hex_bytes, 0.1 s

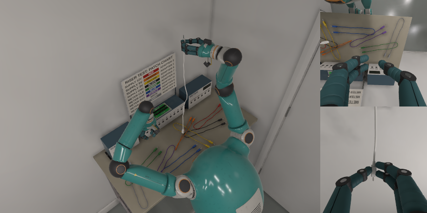R 67 631 960, -75 9 65, -66 0 -75, 6, tips 0 -12 145, 12 12 146, -12 11 146. L -140 1092 791, -4 100 4, -78 -1 -62, 22, tips 0 20 145, 12 -19 147, -12 -19 147. Base. Camera 2305, -6 74 68, 100 8 0

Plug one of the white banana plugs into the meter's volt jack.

800800800800800800FFF800800800800800800800800800800800800800800800D41800800800800800800800800800800800800
